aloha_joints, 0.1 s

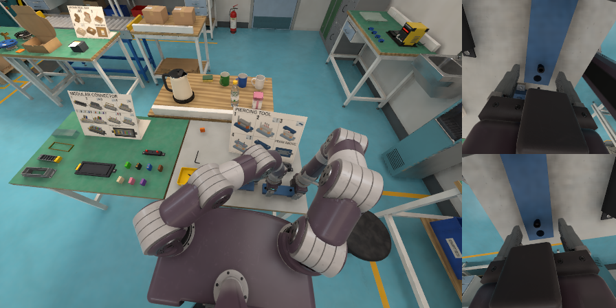R joints 22 49 46 81 1 4 -113, 365 -310 38, -1 1 -100, 100 -1 -1, 76. L joints -50 73 18 61 -1 29 -41, 366 -168 39, 0 1 -100, -100 1 0, 76. Torso joints 851. Base. Camera 12 4 913, 54 6 -84, 10 -99 0
[-0.864, 1.267, 0.320, 1.057, -0.011, 0.502, -0.709, 0.81, 0.378, 0.852, 0.805, 1.417, 0.025, 0.074, -1.964, 0.81, 0.851, 0.000, 0.000, 0.000]

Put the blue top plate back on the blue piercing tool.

[-0.865, 1.332, 0.311, 1.007, -0.012, 0.492, -0.708, 0.81, 0.378, 0.917, 0.806, 1.365, 0.033, 0.055, -1.971, 0.81, 0.851, 0.000, 0.000, 0.000]
